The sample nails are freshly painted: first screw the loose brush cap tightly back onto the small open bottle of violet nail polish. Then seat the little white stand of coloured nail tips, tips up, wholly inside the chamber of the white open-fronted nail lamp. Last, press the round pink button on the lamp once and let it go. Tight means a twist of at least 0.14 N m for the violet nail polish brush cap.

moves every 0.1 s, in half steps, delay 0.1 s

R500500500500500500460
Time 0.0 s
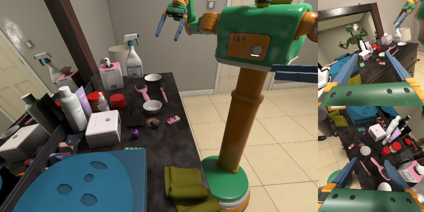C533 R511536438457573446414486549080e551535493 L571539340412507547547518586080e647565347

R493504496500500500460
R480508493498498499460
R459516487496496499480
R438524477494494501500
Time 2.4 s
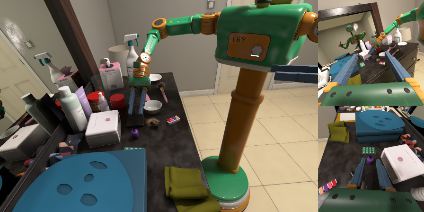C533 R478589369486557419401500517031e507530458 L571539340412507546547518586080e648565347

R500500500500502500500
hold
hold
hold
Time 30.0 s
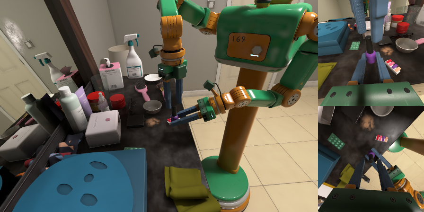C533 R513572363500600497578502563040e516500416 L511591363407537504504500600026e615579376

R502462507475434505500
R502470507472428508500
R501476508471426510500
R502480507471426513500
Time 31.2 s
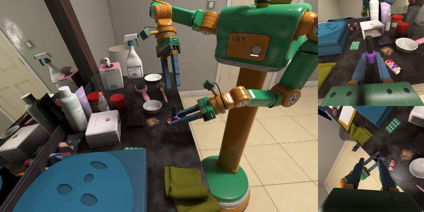C533 R512560367507581442434547558040e507513454 L511591364407537504504500600026e615579375

R502510510467442546500
R502514510466446547500
R502526510466448550500
R501538511468452548500
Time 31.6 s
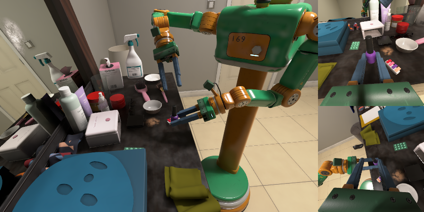C533 R512563369510568427405528513040e510522465 L511591363407537504504500600026e615579375

R502548510474464541500
R502556507480476530500
R503548503490486518500
R501532498
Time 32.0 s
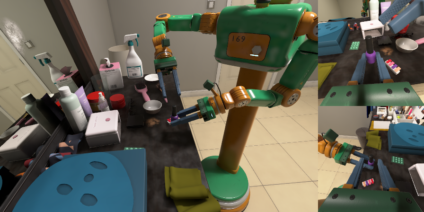C533 R512574371512557419401502486040e512526468 L511591364407537504504500600026e615579375

R503514497
R503504500
hold
hold
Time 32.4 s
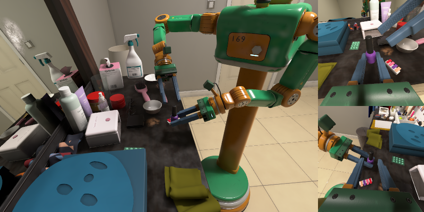C533 R512577370513557419401500485040e511526467 L511591363407537504504500600026e615579375

R505502494
R506508484
R506514474
R508516468
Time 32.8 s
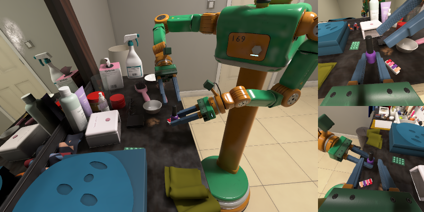C533 R512579368513557419401500485040e509526463 L511591364407537503504500600026e615579375

R508514468
R509510474
R507506482
R506502489
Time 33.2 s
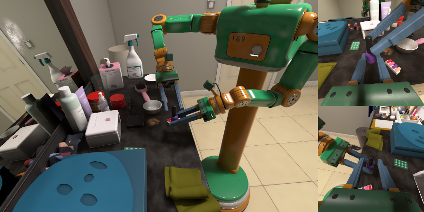C533 R513582362513558419401500485040e507526456 L511591363407537504504500600026e615579376

R504500495
hold
hold
R504500498500500500460
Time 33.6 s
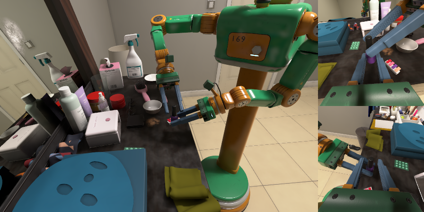C533 R513582361512557419401500485040e506526456 L511591363407537504504500600026e615579375

hold
R504498501
hold
L503500500500500500518
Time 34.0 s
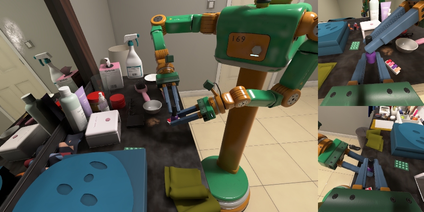C533 R514582361512557419401500485016e506526456 L511591364407537504504500600026e615579376

hold
hold
hold
L506498499
R504498498 L516500500
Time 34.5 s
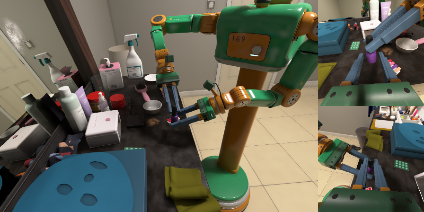C533 R514582361512557419401500485016e506526456 L511591363407537504504500600044e615579375

R503494500 L530500499
R500488500 L547498490500500497500
R494486498499504502500 L560494477498500493500
R470488493499512502500 L563482459497500487500
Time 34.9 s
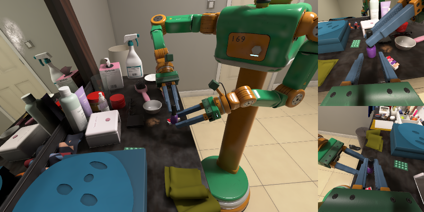C533 R513580361512557419401500485016e506525456 L518591362408539504504500600044e623580374

R444492490500520500500 L558470439500500482500
R416500485500528500500 L552462428499500479500
R398508482502532501500 L544462428499500479500
R396516484502532501500 L533470444500500484500
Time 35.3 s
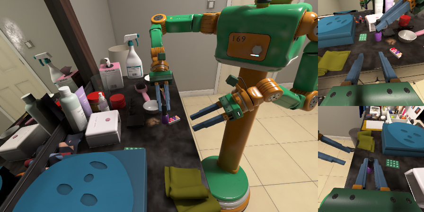C533 R499580358500557418400501501016e506526453 L530585349414551503504500600044e624577362

R406524485499528502500 L524478462499500492500
R433536483499518502500 L515486482
R459546484500510503500
R477548486
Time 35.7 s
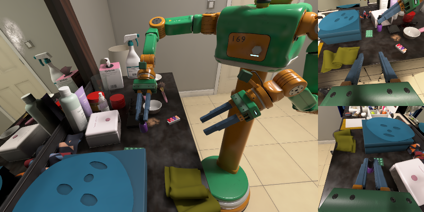C533 R483586354487557419401501516016e504529445 L534581342417556503504500600044e624575357

R491542490
R497530495
R501520498
R502512501500500500500
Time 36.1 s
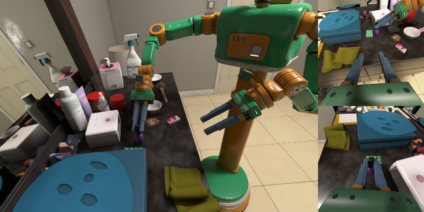C533 R481594351486558419402500517016e505536442 L534581342417556503504500600044e624575357

R503506503
hold
hold
hold
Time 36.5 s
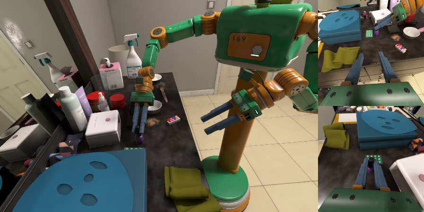C533 R481595351485557419402500517016e505537443 L534581342417556503504500600044e624575357

hold
L500500500
L499502502
hold
L502500501
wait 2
R503506500
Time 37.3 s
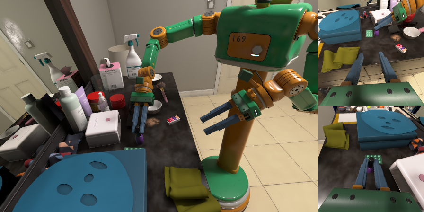C533 R481595351485557419402500517016e505537443 L534581342417556503504500600044e624575357

R503508500
R502510501
hold
hold
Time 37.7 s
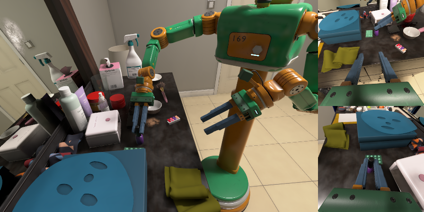C533 R481595352485556419402500518016e505537442 L534581343417556503504500600044e623575357

R503508500
R503504500503500500515
hold
R502504501501500498500
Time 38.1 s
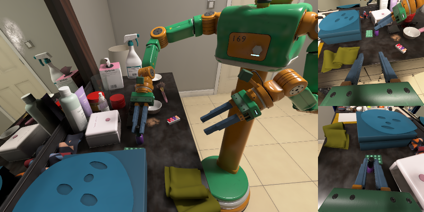C533 R481595351485557419402500518031e505536442 L534581342417556503504500600044e623575357

hold
R505494504
R508488506
R508482512
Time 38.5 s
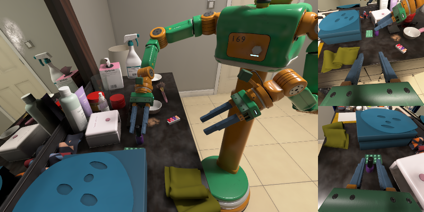C533 R481595352486557419402500518031e505536443 L534581343417556503504500600044e624575357

R512470523500498500500e496468520
R517460535502494501540
R533454545504482501540
R550454552504468501535
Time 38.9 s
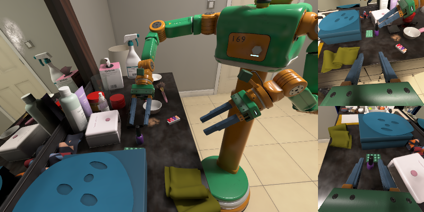C533 R483587359490559420401500513063e505530451 L534581342417556503504500600044e624575357

R568458559504454501500
R578468562504446501500
R583484566503442500500
R583498566498442499500
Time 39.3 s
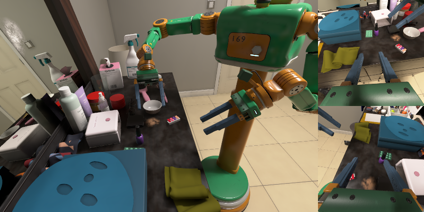C533 R498581373517562423403499478076e509530463 L534581343417556503504500600044e624575357

R575516560497450497500
R563534550497464497500
R545548530500478497500
R528552513501488498500
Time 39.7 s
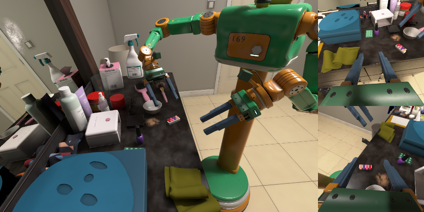C533 R511588383538560429412500453076e511531466 L534581343417556503504500600044e624575357

R514542502
R507528498
R504516498
hold
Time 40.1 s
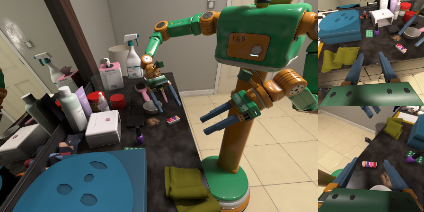C533 R512595383540560430413500451076e510534464 L534581342417556503504500600044e624575357

hold
hold
R504506498
R507514495
R509524492500502500500
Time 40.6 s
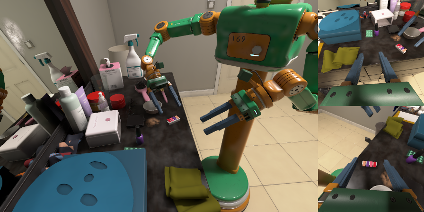C533 R512596383540560431413500451076e510534463 L534581343417556503504500600044e624575357

R512532489
R513534490
R510530491502502501500
R509524492
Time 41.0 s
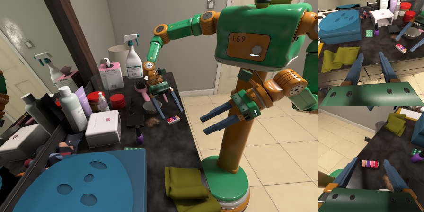C533 R515602380539560430413500451076e510538460 L534581342417556503504500600044e624575357

R507518495
R504512498
R501508498
hold
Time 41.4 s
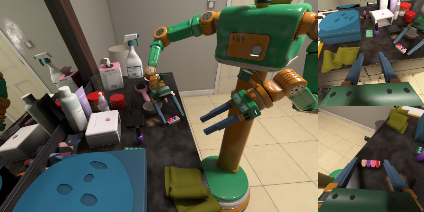C533 R515606379539560430412500452076e509540459 L534581342417556503504500600044e624575357

R503500500499500502460
R503498500499500502460
R503498500500500500460
R503500500500500500490
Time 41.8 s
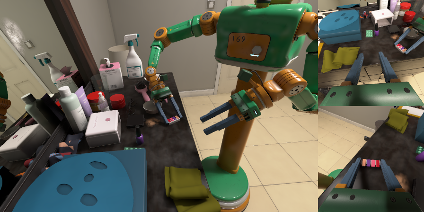C533 R515606379538560430412500452055e510540459 L534581343417556503504500600044e624575357

R503498500500500500490
R503490500500500500490
R503482500
R498468499500502500500
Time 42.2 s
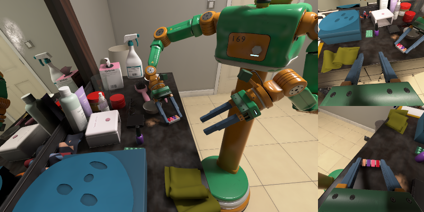C533 R515604379538560430412500452055e509539459 L534581342417556503504500600044e624575357

R491454498498508499500
R480454493494520498500
R468462492490534497500
R456474487487548497500
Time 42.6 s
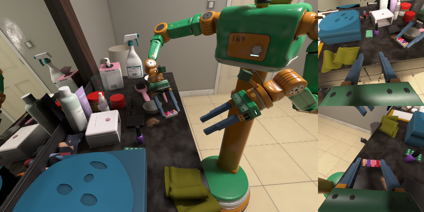C533 R510596378528557423406500466055e511535464 L534581342417556503504500600044e624575357

R452484486487556497500
R449490486491562498500
R448494488496564499500
R449496489500562500500e503516500
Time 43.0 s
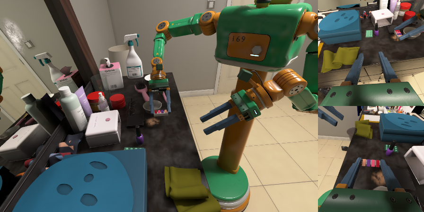C533 R499593375493551414400500509055e513535468 L534581343417556503504500600044e624575357

R451498490503562500500e499528486
R454500490506562499500e493534474
R454500490504562498500
R454500493504562498500
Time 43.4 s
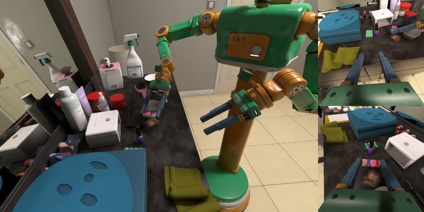C533 R488593372456553428415501552055e512541463 L534581342417556503504500600044e623575357

R454500496503564500500
R457500495503564500500
R458502494503562497500
R457506495503560497500
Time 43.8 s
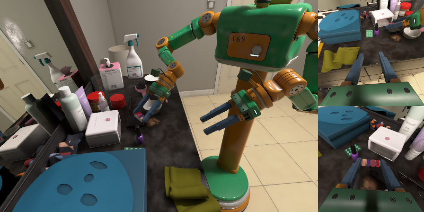C533 R478593371430556456447501585055e511552448 L534581342417556503504500600044e623575357

R456510497503558500500
R456514497502548501500
R461518496499534502500
R470516499499518502500
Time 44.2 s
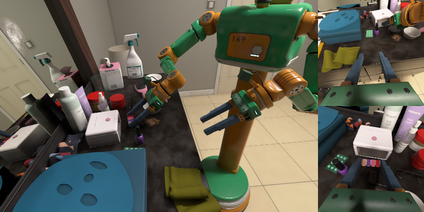C533 R468597371420557484480499598055e515557432 L534581342417556503504500600044e624575357

R481510497499506502500
R491502498
hold
hold
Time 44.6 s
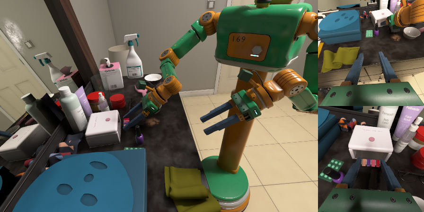C533 R465599371419557486483499598055e515557430 L534581342417556503504500600044e624575357

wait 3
R501498498
hold
hold
R502500501
hold
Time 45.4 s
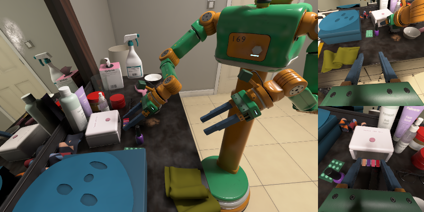C533 R465599370419557486483500598055e515557430 L534581342417556503504500600044e624575357

hold
R496500499
R487502497
R478506495
R472508493
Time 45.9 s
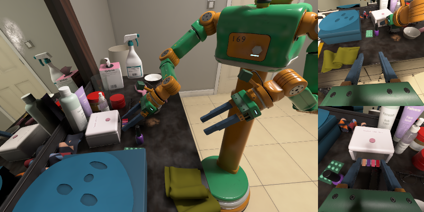C533 R463599370419557486483499598055e515556428 L534581342417556503504500600044e624575357

R470510493497500500500
R468512494
R473512495
R478510498
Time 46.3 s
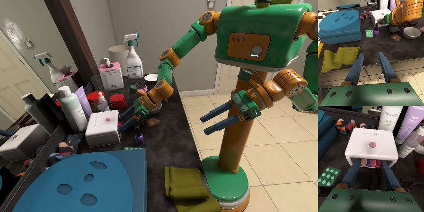C533 R456602368419557486483500599055e516556425 L534581342417556503504500600044e624575357

R486506498
R491506498
R496504499
R499502502
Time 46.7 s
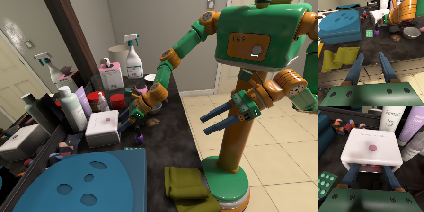C533 R452604368419557486483500599055e516556423 L534581342417556503504500600044e624575357

hold
R502498501500500500510
hold
hold
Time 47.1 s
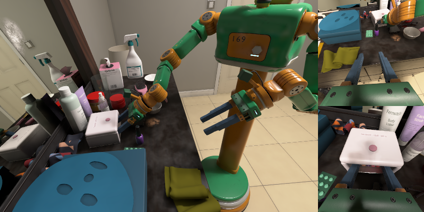C533 R452604367419557486483500598065e516556423 L534581342417556503504500600044e624575357

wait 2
R506498502
R512496505
R522490505
R530484507
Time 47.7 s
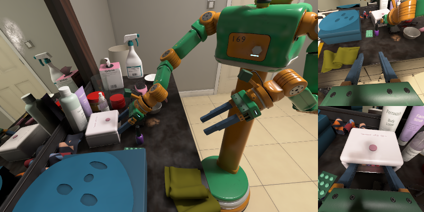C533 R454604368419557486483500598065e516556425 L534581342417556503504500600044e624575357

R540480508
R546476510
R546474510
R542468509502500501500
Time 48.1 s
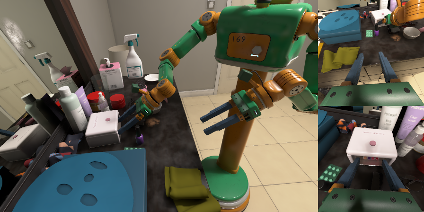C533 R462599369419557485482501598065e515556429 L534581342417556503504500600044e624575357

R532462506
R520458504
R510462503
R504472501
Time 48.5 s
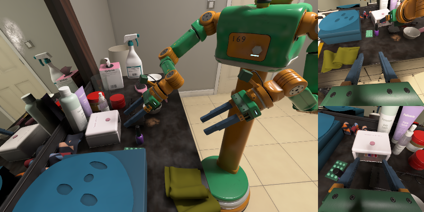C533 R468591370419556485482500598065e514555430 L534581342417556503504500600044e624575357

R502484501
hold
hold
R502498501500500500500
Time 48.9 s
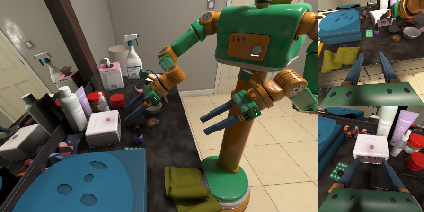C533 R468589370419556486483500598065e513554430 L534581342417556503504500600044e624575357

hold
R502498501500500500460
R504492501501500498460
R502482501501500496460
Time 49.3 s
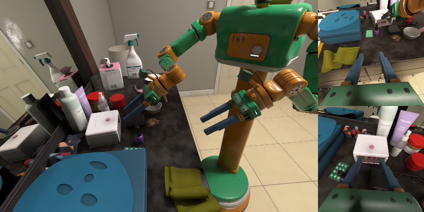C533 R468588370419557486483500598031e513554430 L534581342417556503504500600044e624575357

R494474501501500496469
R486472498501500496500
R471480494500500497500
R457490493
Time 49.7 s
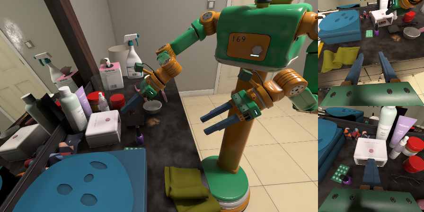C533 R464583370421560486483500598000e511551429 L534581342417556503504500600044e624575357

R452498492
R454502493
R461508494
R471514494
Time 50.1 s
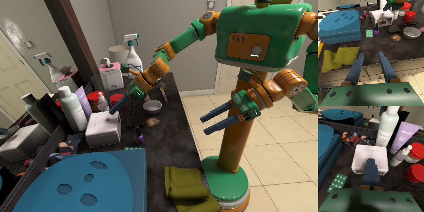C533 R454584368421560487483500599000e511549427 L534581342417556503504500600044e624575357

R483516496
R490518500
R497516500
R502514501
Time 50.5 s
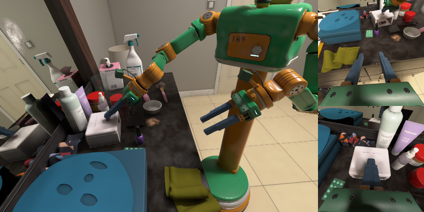C533 R451588367421560486483500598000e512550425 L534581342417556503504500600044e624576357

R503510500
R503506500
hold
R502502501500500497500
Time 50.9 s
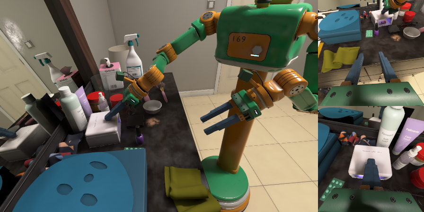C533 R451589367421559486483500598000e512550425 L534581342417556503504500600044e624575357

R500498503
R500488503
R503474503
R509458502
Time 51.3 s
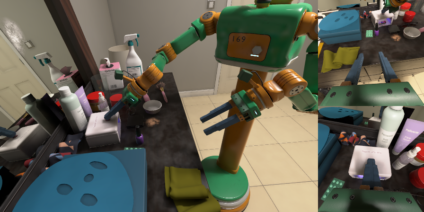C533 R451586367422561486483500598000e511549425 L534581342417556503504500600044e624575357

R517446504
R522436505502500501540
R525430505502500501540
R522430505502500501540
